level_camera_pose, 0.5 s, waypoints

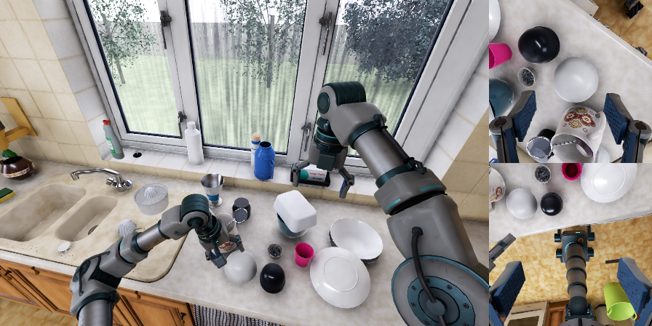R 178 368 409, 0 100 0, 93 0 -37, 96. L -48 625 403, 33 94 7, -89 34 -30, 74. Base. Camera 832, 0 58 82, 100 0 0
R545592352500600500593500463096 L488656351533594507411534470074 B500500500

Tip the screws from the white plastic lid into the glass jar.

R544592352 L529674368504597523415516450074
